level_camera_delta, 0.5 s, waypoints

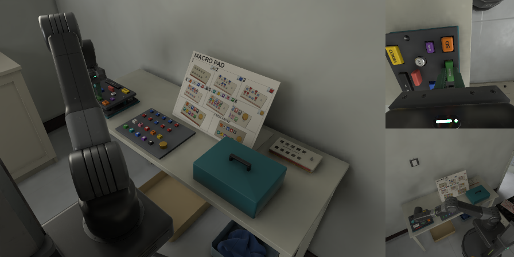R -450 688 1120, 0 100 0, -66 0 -75, 17. Base. Camera 759, -1 62 78, 100 1 0

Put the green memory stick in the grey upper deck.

R500503500500499500510 B500500500
